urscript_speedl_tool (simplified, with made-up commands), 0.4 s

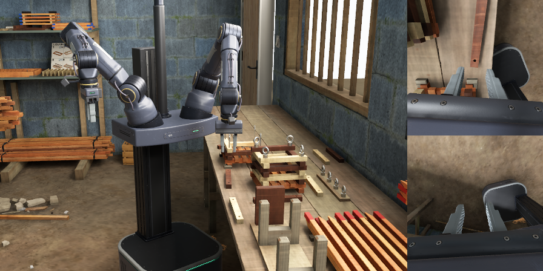R -437 388 1673, 0 100 0, -43 0 90, 38. L 100 552 1782, 0 100 1, -100 0 1, 38. Base. Camera 670, 0 27 96, 100 1 0

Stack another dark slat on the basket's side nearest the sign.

right: speedl(in_tool([0.000, 0.000, 0.000, 0.00, 0.00, 0.00]), a=5)
right: rq_move(167)
left: speedl(in_tool([0.096, -0.001, 0.099, 0.01, 0.00, 0.03]), a=5)
left: rq_move(167)
set_base([0.000, 0.000, 0.000])
